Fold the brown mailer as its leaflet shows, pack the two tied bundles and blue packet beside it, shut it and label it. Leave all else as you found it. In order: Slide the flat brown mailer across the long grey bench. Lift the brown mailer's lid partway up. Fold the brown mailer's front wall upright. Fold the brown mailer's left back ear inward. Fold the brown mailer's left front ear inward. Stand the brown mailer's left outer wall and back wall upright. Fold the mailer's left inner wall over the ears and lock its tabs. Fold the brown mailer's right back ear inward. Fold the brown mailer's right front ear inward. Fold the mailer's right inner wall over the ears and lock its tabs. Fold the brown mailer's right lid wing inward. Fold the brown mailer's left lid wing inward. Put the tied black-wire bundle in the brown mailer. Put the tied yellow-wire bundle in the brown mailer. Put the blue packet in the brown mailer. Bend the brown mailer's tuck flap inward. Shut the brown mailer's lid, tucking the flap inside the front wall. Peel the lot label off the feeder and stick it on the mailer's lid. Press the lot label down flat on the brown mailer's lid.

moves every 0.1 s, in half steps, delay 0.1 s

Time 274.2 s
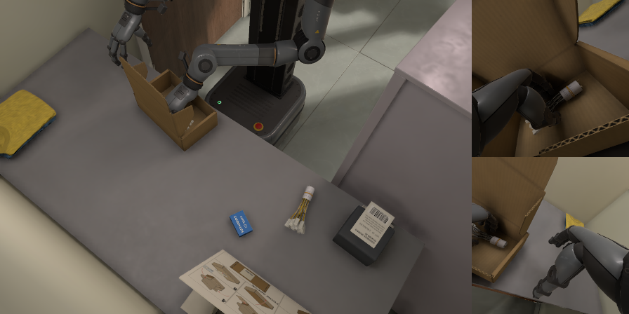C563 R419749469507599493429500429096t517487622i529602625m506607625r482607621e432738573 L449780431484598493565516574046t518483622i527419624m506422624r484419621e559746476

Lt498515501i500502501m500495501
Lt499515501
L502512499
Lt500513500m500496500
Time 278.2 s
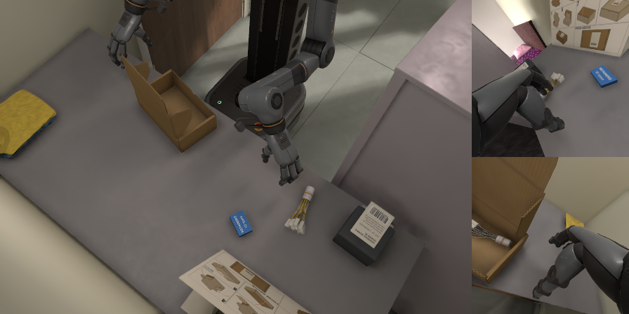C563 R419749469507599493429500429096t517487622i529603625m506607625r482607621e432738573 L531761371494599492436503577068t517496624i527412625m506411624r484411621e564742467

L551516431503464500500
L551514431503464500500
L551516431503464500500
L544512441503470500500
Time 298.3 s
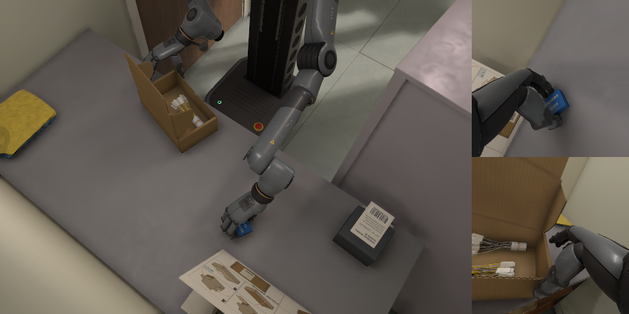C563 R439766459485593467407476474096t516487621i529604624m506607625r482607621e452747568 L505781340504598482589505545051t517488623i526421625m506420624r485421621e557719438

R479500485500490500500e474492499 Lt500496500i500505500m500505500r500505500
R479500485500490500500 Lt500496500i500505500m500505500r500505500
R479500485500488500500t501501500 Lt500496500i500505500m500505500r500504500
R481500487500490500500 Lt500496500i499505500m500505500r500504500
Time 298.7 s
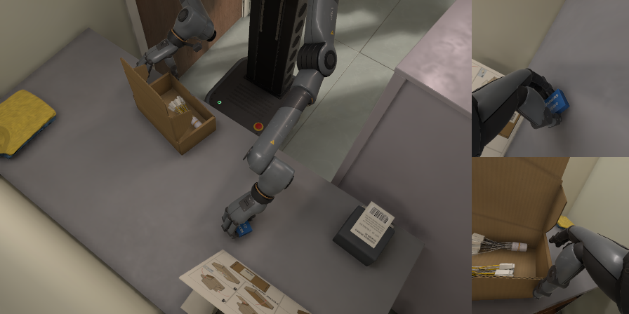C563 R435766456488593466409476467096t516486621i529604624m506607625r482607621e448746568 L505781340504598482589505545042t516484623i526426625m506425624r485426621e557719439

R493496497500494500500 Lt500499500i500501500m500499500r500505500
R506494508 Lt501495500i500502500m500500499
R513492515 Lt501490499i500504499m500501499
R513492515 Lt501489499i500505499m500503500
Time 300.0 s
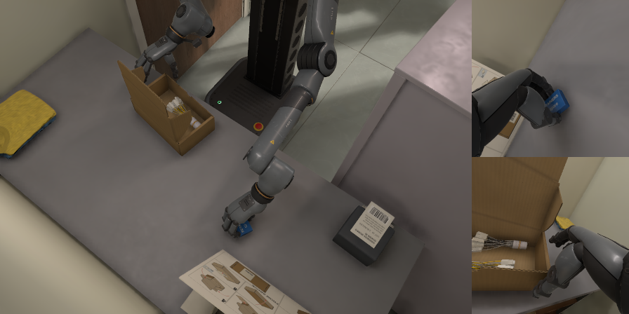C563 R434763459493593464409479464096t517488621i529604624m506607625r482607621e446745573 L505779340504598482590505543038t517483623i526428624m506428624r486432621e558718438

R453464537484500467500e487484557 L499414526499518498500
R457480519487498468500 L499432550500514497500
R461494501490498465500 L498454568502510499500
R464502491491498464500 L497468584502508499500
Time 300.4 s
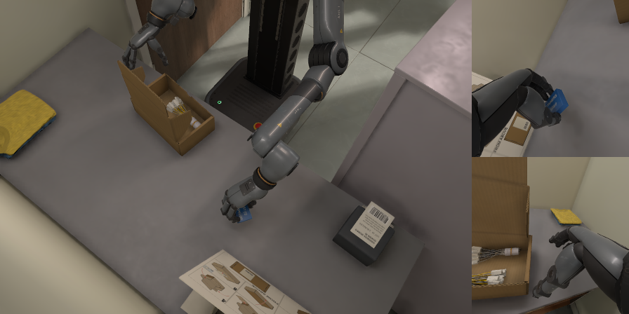C563 R427758464512589455407495464096t517488621i529604624m506607625r482607621e444743581 L504765347503598481594503533038t516482623i526428624m506428624r486434621e565720439

R465506489493496466500 L497476591502506499500
R463506490493496466500 L496472594500506500500
R461506491494496465500 L495472595500506500500
R466506490494496467500 L495474595502506499500
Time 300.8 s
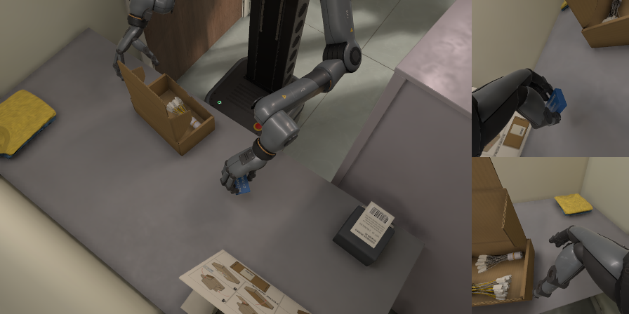C563 R419759461539578451410520461096t517488621i529604624m506607625r482607621e441741580 L504758369503598481596503528037t516482623i526428624m506429624r486434621e580728451

R478504494495498479500 L496474594
L496474594502506499500
L496472594
L497474588502506499500
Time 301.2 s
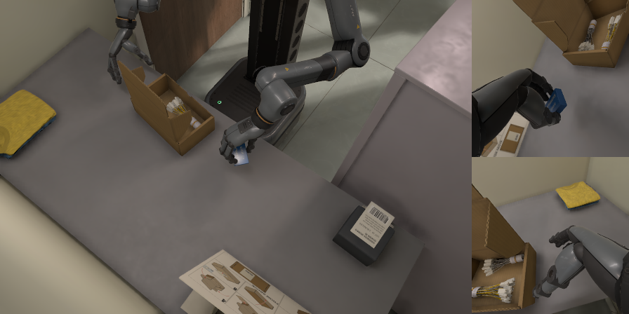C563 R416759460547572450413528459096t517488621i529604624m506607625r482607621e439741580 L503753390503598481597502525037t516482623i526428624m506429624r486434621e588731459

L498484556
L498494518
L497500500501500502500
L499500498
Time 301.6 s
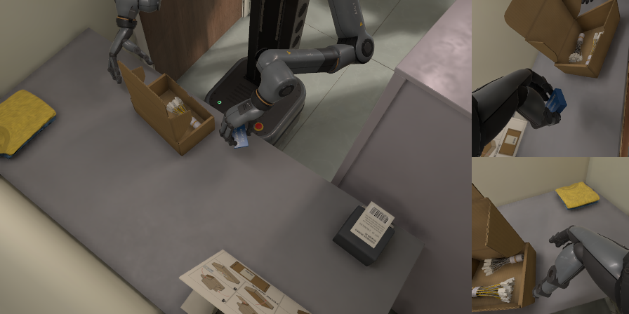C563 R416759460547573450413527459096t517488621i529604624m506607625r482607621e439741580 L503751397503598481597502523037t516482623i526428624m506429624r486434621e591732462

hold
hold
hold
hold
L502498499
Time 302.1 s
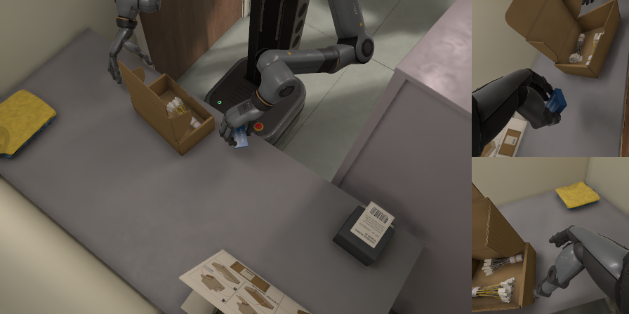C563 R416759460547573450413527459096t517488621i529604624m506607625r482607621e440741580 L503751397502598481597502523037t516482623i526428624m506429624r486434621e591732462

R501498502
L500498500
hold
hold
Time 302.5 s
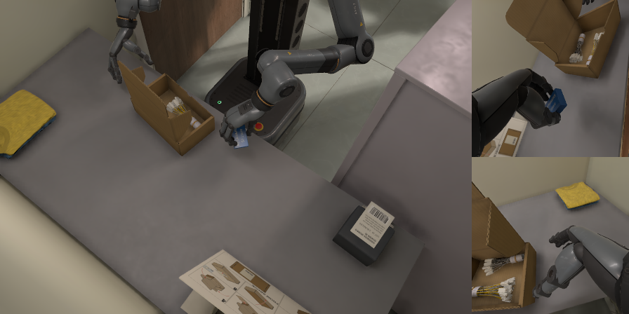C563 R417759460547573450413527459096t517488621i529604624m506607625r482607621e440741580 L503750397502598481597502523037t516482623i526428624m506429624r486434621e591732462

hold
L474500536500514497500
L448502572501530494500
L437502587501536494500
L436502589499536496500
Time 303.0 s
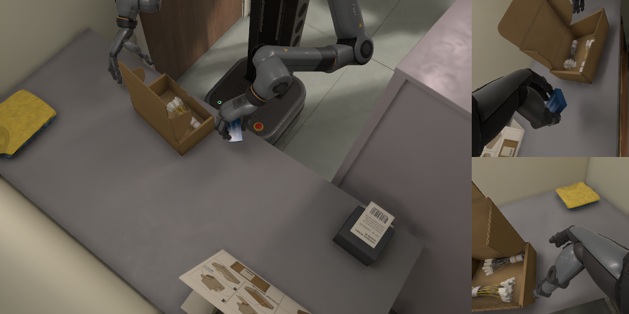C563 R417759460547573450413527459096t517488621i529604624m506607625r482607621e440741580 L498751404502598482599500513037t516482623i526428624m506429624r486434621e589732461

L437502587499536496500e469508488
L438502585501536494500e461508487
R500500500 L433502578502536496500
L428502567502534496500
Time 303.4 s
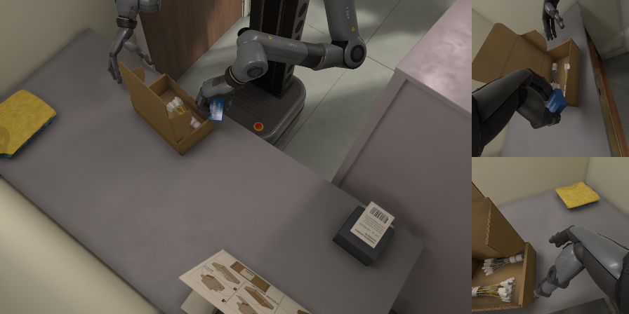C563 R417759460547573450413527459096t517488621i529604624m506607625r482607621e439741580 L484751422501598481599496486037t516482623i526428624m506429624r486434621e583733458

L420506546502520496500
L408506522
L399508507
L400512498
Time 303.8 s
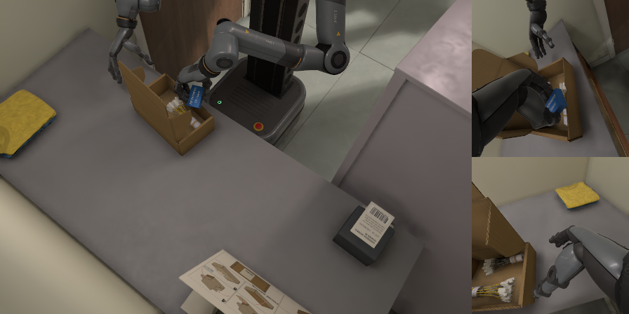C563 R417759460547573450413527459096t517488621i529604624m506607625r482607621e440741580 L467752433501598482595494471037t516482623i526428624m506429624r486434621e569733453

L424534491500500503500
L451558484
L472578481
L482582481
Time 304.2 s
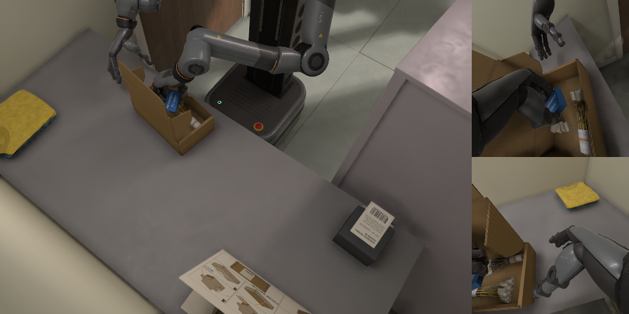C563 R416759460547573450413527459096t517488621i529604624m506607625r482607621e440741580 L450759431501598482595494470037t516482623i526427624m506429624r486434621e555732451

L491574487
L497558492
L502534496
hold
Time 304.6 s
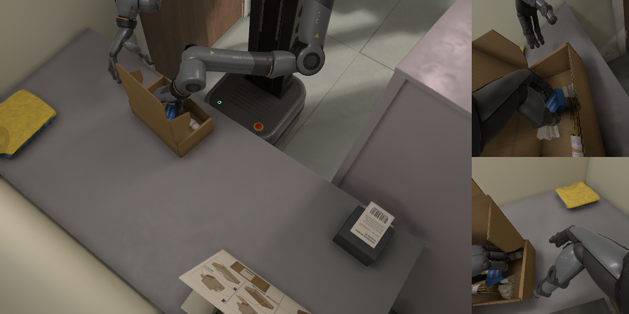C563 R417759460547573450413527459096t517488621i529604624m506607625r482607621e440741580 L447774429500598482595494471037t516482623i526428624m506429624r486434621e553734454

L502504499
hold
Li500506500m500501500r500501500
Lt501496500i500503500m500501500
Lt500501500i500499500m500499500r500499500
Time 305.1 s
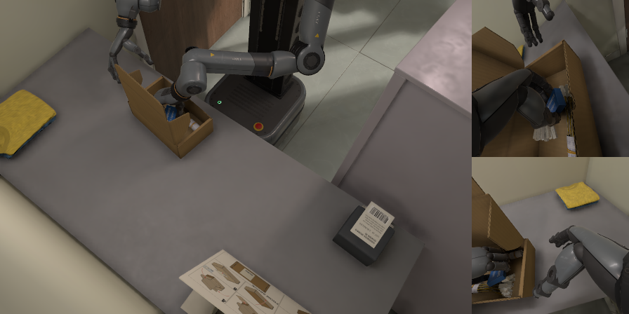C563 R417759460547573450413527459096t517488621i529604624m506607625r482607621e440741580 L447775429499598482595495471037t516482623i526427625m506429624r486435621e553734454

Lr500498500
Lt500501500i500498500m500497500r500497500
Lt500502500i500498500m500497500r500497500
Lt500504500i500496500m500495500r500496500
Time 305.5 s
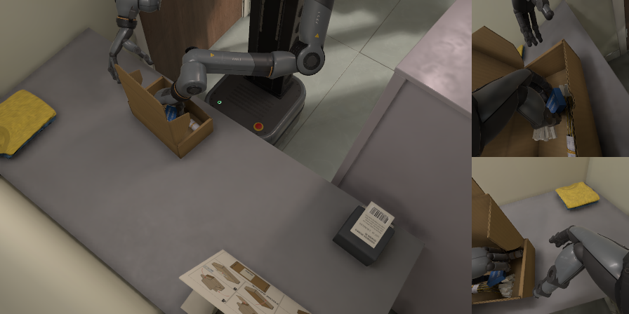C563 R417759460547573450413527459096t517488621i529604624m506607625r482607621e440741580 L447776429500598482595495471041t516484623i526426624m506428624r486432621e553734454

Lt500508500i501492500m500487500r499488500
Lt500506500i501492500m500490501r499488500
Lr499488500
Lt500501500
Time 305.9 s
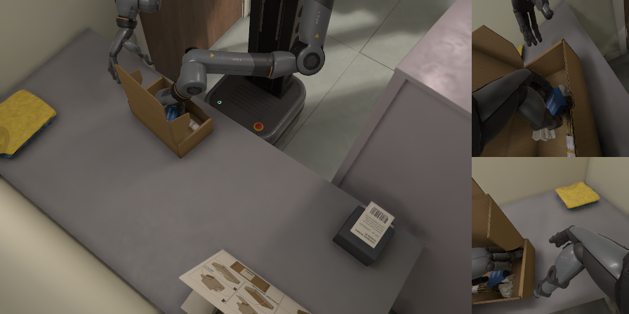C563 R417759460547573450413527459096t517488621i529604624m506607625r482607621e440741580 L447776429500598482595495471057t516490623i527418624m506417624r485421621e553734454

hold
hold
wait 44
R498500484500498500500 L505458506t500496500i500503500m500502500r500502500
R498500470500494500500 L509418513t500491500i499508500m500508500r501508500
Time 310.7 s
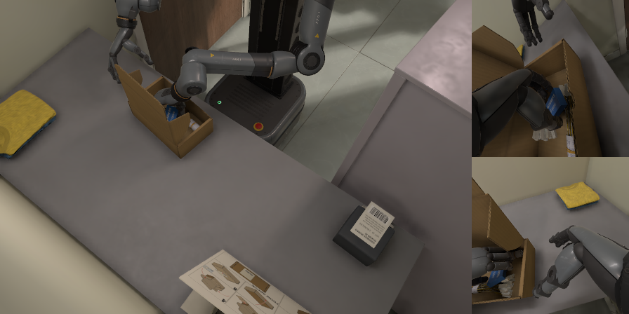C563 R417759460547573450413527459096t517488621i529604624m506607625r482607621e440741580 L447776429500598482595495471058t516491623i527416624m506416625r484416621e553734454

R504500468500492500500 L515402517t500487500i499512500m500512500r501512500e503492488
R511504475500494500500 L518408519500498500500t500496500i500504500m500505500r501506500
R518508477500494500500 L513428518502488503500t501492499i500504499m500501499r500505500
R522508479500494500500 L507450513503478508500t500501500i500501500m500502500
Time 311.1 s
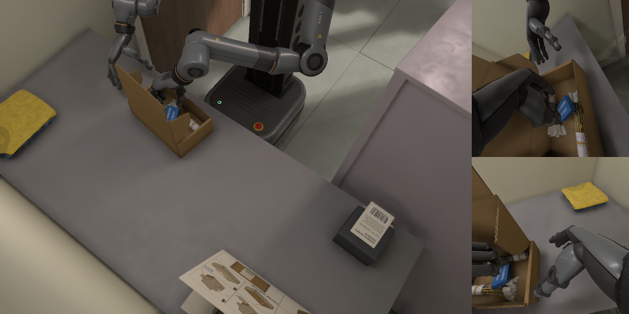C563 R417759454549573452415528455096t517488621i529604624m506607625r482607621e437741574 L450757432499598481596495471038t516481623i526426624m506426625r485426621e555733452

R522508476500494500500 L503468510505472511500t500498500i500504500m500505500r500504500
R522510476500494500500e497498485 L500472507505468511500t500498501
R514506485 L500476507504468512500t501492499i500503499m500501499
L499474508504468512500t502479495i499510498m500504498
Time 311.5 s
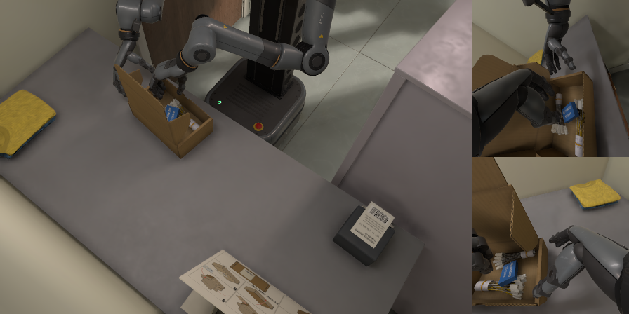C563 R423761448551573454417528451096t517488621i529604624m506607625r482607621e437741570 L451748434495599484600504494033t517478624i526429624m506429625r485429621e557736456

L498476511504468512500t500499500i500499500m500501500
L499474508504466512500t500495499i500503500m500503500
L499476508504468512500t499510502i500496501m500499501
L499476508504468512500i500498501
